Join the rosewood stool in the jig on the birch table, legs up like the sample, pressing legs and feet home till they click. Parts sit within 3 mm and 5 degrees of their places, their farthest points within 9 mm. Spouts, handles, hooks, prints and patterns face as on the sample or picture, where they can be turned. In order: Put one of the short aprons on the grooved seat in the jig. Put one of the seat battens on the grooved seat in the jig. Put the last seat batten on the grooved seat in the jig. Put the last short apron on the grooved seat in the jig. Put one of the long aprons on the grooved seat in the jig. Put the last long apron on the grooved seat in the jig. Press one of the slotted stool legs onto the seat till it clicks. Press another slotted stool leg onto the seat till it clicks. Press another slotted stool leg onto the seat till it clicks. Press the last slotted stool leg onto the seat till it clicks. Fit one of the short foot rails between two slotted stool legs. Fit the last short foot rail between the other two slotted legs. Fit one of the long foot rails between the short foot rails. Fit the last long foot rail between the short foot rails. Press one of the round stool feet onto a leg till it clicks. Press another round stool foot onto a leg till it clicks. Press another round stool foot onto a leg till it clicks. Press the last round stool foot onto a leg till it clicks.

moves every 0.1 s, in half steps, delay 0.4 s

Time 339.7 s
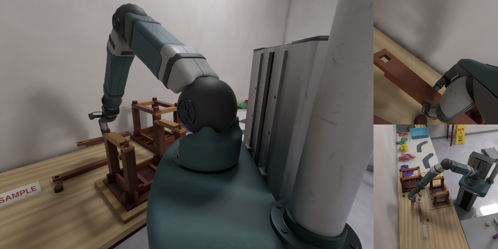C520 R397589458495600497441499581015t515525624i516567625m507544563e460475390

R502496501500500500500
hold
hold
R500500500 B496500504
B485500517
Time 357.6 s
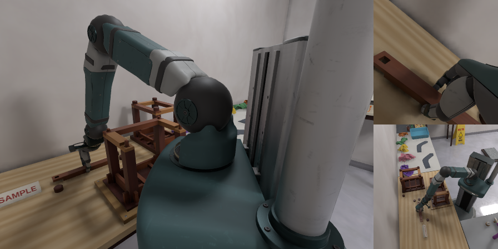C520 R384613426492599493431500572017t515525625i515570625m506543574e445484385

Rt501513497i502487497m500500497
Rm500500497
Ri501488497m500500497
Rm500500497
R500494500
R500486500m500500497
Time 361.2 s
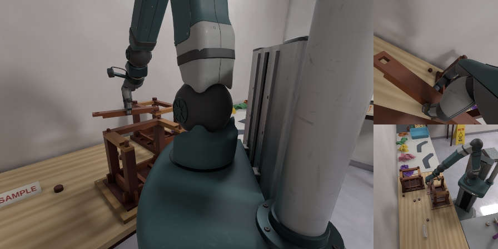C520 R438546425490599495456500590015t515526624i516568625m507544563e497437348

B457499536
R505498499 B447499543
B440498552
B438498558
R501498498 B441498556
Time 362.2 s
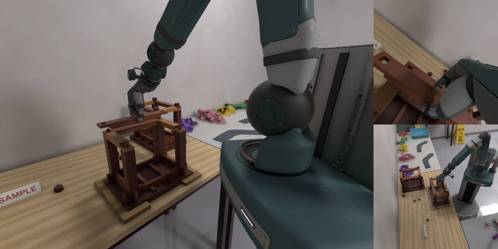C520 R455546399492599493432500574015t515526624i516568625m507544563e530437342

hold
hold
hold
hold
hold
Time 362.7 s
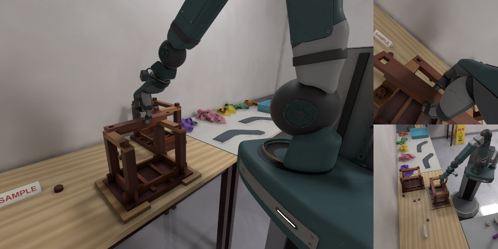C520 R460547395493599492428500569015t515526624i516568625m507544563e542437342

hold
R500498500
hold
hold
R512504500500502500500 B500500500
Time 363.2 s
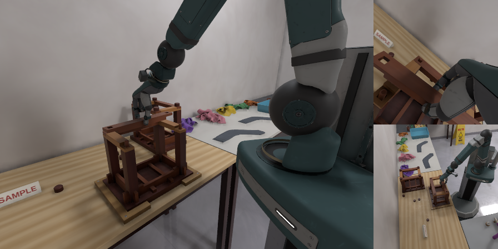C520 R460547395493599492428500569015t515526624i516568625m507544563e541437342

R528508500500504500500
R548516501502508501500
R557524502502508501500
R546528502500508500500
R527526502
R510516503
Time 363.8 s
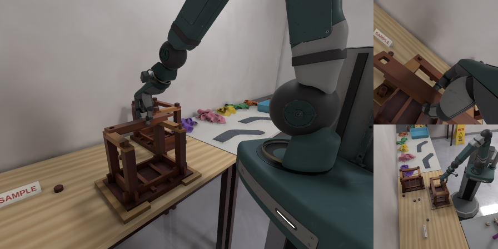C520 R462547394493599492428500570015t515526624i516568625m507544563e542437342

R503506502
hold
hold
R500500500502500501500
R500504500
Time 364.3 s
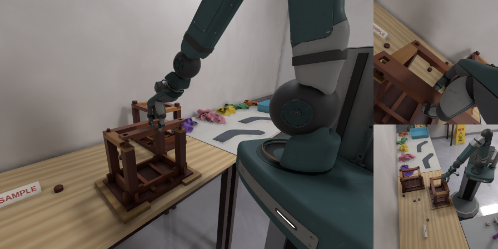C520 R471553395492599493432499574015t515526624i516568625m507544563e544437341

R500510500
R500514500
R500516500
R500516500
R500516500
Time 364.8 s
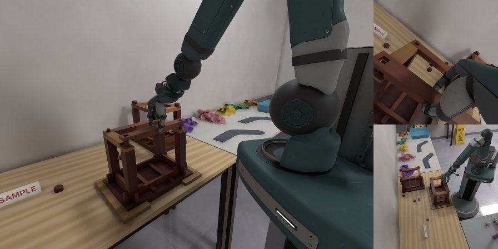C520 R471554395491599494432499573015t515526624i516568625m507544563e543437342

R500516500
R500512500
R500508500
hold
hold
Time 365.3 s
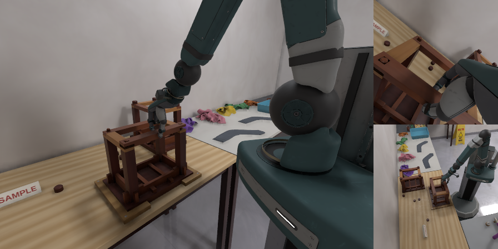C520 R471558395491599494432499573015t515526624i516568625m507544563e540438344

hold
R500502500
Rt502510498i501491498m500501500
R500502500t500503499i500497499m500501500
Rt500499500i500501500m500499500
Rt500497500i500503500m500499500
Rt500495500i500505500
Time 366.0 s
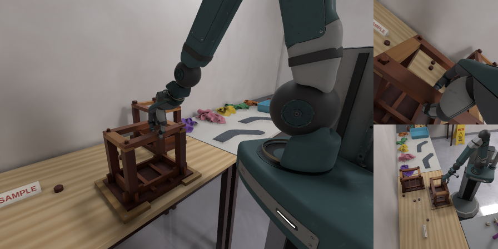C520 R471559395491599494432499573015t515526624i516568625m507545563e539438345

Rt500493500i500506500m500499505
Rt500495500i500503500m500500506
Rt500498500m500501507
Rm500500506
Rm500500505
hold
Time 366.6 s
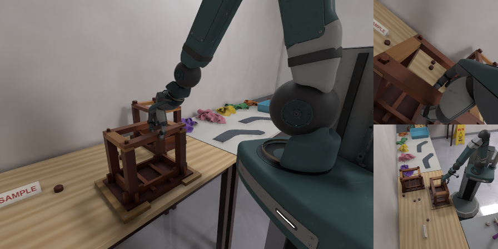C520 R471559395492599494432499573024t515520624i515574625m507543565e539438345

Rm500500502
hold
R500498500
R500490500
R500480500t500505500i500496500
R503466502501498498500
R508458507502496497500t500505500i500496500
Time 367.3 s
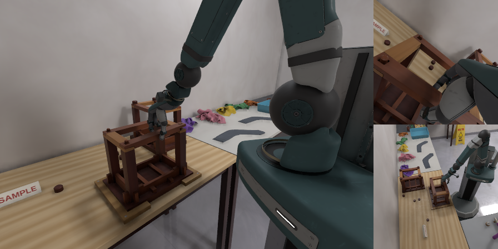C520 R471559395491599494432499573025t515519624i515575625m507544574e539438345

R521470520503500495500t500504500i500496500
R533490534503504495500t500504500i500496500
R540502543504506493500t500504500i500496500
R541504544504506493500t500504500i500496500
R542502542504506493500t500504500i500496500
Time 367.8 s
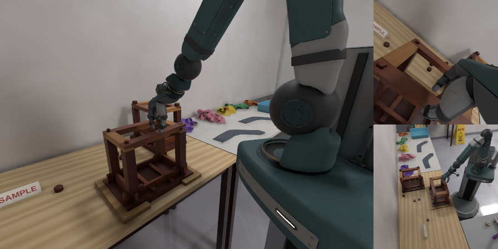C520 R472553396493600495431499573019t515524624i515571625m507543574e544437341

R542502539505506496500t500504500i500496500
R533502531505506496500t500504500i500496500
R523502523502504497500t499504500i500496500
Rt499504500i500496500
Rt499504500i500496500
